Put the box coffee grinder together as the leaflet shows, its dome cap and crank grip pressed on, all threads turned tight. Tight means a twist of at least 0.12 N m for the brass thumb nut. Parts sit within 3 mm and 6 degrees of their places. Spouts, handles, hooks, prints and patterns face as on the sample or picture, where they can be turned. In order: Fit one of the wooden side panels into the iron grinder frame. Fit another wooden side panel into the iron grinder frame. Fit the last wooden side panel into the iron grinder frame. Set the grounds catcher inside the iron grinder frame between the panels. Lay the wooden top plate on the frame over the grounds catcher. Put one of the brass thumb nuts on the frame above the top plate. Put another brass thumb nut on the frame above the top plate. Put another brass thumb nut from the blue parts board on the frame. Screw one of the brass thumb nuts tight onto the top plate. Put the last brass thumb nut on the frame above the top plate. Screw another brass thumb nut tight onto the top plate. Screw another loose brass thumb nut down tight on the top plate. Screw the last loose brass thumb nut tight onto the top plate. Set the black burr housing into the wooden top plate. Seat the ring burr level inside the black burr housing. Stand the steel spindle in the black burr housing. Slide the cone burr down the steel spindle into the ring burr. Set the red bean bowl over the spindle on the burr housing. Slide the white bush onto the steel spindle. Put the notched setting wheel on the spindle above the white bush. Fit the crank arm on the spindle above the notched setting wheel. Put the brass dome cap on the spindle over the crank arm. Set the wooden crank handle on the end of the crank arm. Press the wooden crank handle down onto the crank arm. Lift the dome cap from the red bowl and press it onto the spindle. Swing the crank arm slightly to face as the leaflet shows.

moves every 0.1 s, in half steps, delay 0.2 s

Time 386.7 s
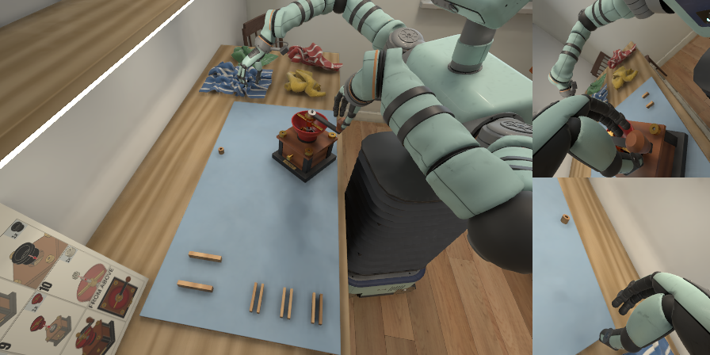C550 R487621468500600500406500465029t513519605i520560605m506560605e568569521 L547596381493600507510507401032t512483604i520439605m505439606e574564286

L502502496514496498500t500512500i500487500m500488500
L502502496522496499500
L502504494528494501500i500494500
L502506494532492503500
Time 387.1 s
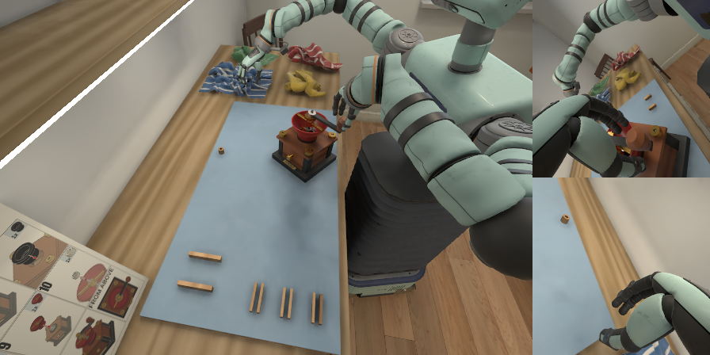C550 R487621468500600500407500465029t513519605i520560605m506560605e568569521 L547597381494599512511513401046t513490605i520431606m505431606e576566285

L502506494534492503500
L502506494536494503500
L504506496536494505500e535536477
L504504496534492505500
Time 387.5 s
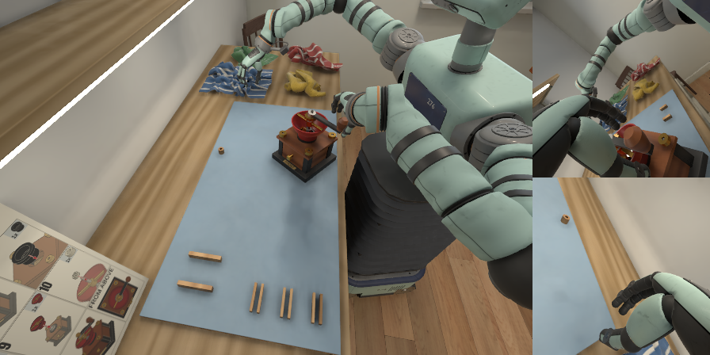C550 R487621468500600500407500465029t513519605i520560605m506560605e568569521 L547598380492593535516536408058t513496604i520425606m505426606e583574278

L504502496532492507500
L504502496534492509500
L504502496534492509500
L504504498532492509500
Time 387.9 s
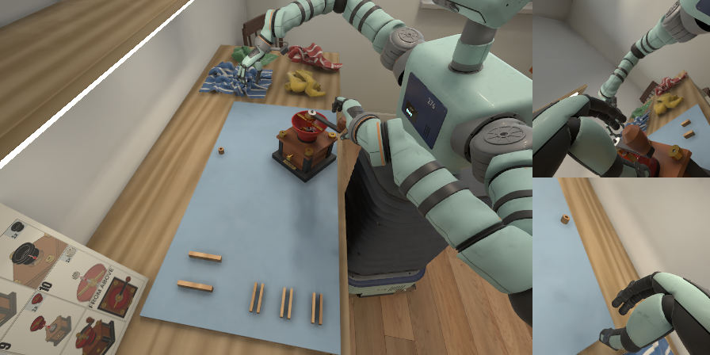C550 R487621468500600500407500465029t513519605i520560605m506560605e568568520 L547599380487583555519556420058t513496604i520425606m505426606e591582273

L504504498532494509500
L504502498532494511500
L504502498532492511500
L504504498532492511500
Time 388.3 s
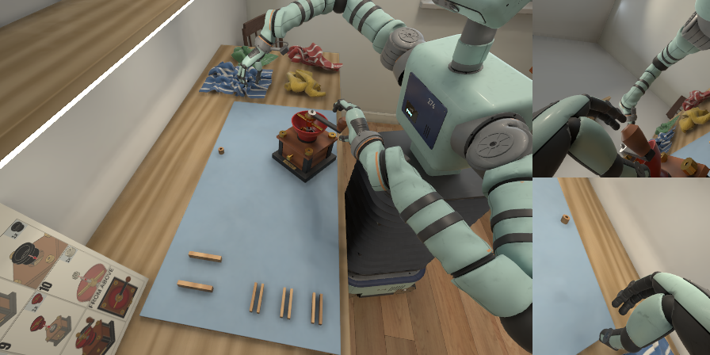C550 R487621468500600500406500465029t513519605i520560605m506560605e568568520 L547599380477563575518578440058t513496604i520425606m505426606e596599271

L504504498532492511500
L504502498532492511500
L504502500532492513500e541624575
L504504500530494513500
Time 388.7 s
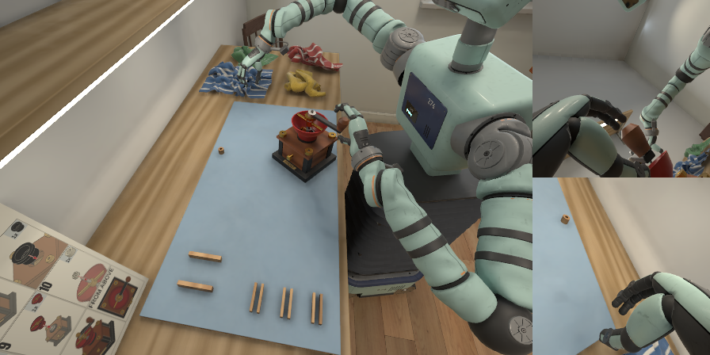C550 R487621468500600500407500465029t513519605i520560605m506560605e568568520 L547600380469543585514590459058t513496604i520425606m505426606e603626277

L504504500528494513500
L504502500526492511500
L504500500524494511500
L502500500518496509500
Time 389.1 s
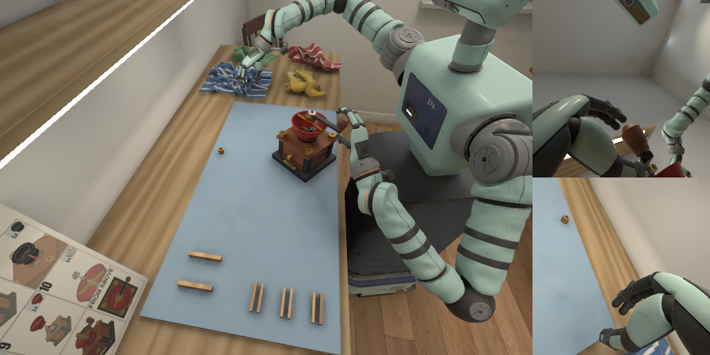C550 R487621468500600500407500465029t513519605i520560605m506560605e568569520 L547600380460516590506599486058t513496604i520425606m505426606e613651296

L502500500510498506500
hold
L502498500502500500500
Lt500498500m500501500
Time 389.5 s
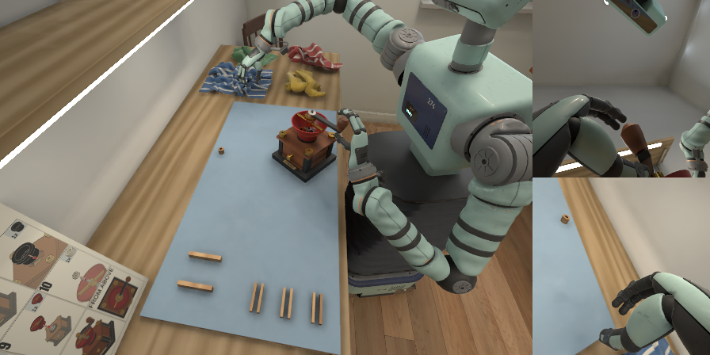C550 R487621468500600500406500465029t513519605i520560605m506560605e568569520 L548600380456500590500600500058t513496604i520425606m505426606e620661311

Lt500492500i500506500m500507500
L502496498t500487500i500511500m500512500
Lt500488500i500511500m500512500
L504496500t500489500i500511500m500512500
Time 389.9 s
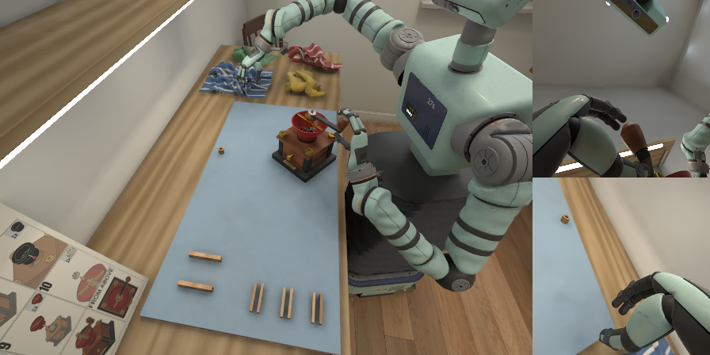C550 R487621468500600500407500465029t513519605i520560605m506560605e568569520 L547600380456499590500600501055t513494604i520426606m505427606e620662312

L504496500t500503500i500500499m500506500
Lt500500499i499502499m500501499
Lt501493499i499505499m500501499
Lt502482497i499508499m500505498
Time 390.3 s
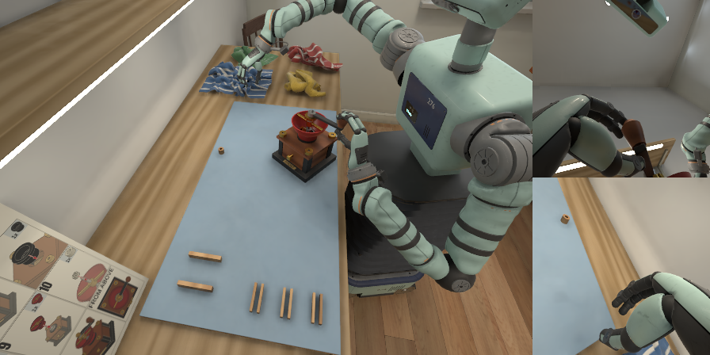C550 R487621468500600500406500465029t513519605i520560605m506560605e568569520 L548600380456500590500600500036t512487605i521434606m505442606e620661312

Lt502475494i499512498m500509496
Lt502478495i499513498m500507497
Lt502479494i499517497m500506498
Lt502480495i498519497
